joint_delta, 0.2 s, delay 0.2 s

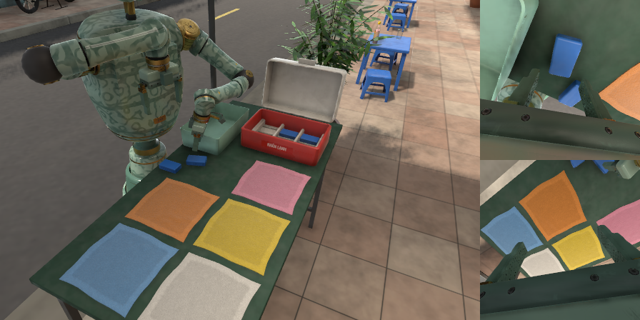R joints 115 36 -89 113 -109 117 -141, 391 -127 392, 0 0 -100, 0 100 0, 110. L joints 53 34 -80 123 98 -109 -22, 281 81 98, -16 -12 -98, 62 -79 0, 63. Torso joints 373. Base. Camera 1200 -644 854, -55 60 -59, 73 69 2

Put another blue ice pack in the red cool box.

L459499499465445531452510 B500500500
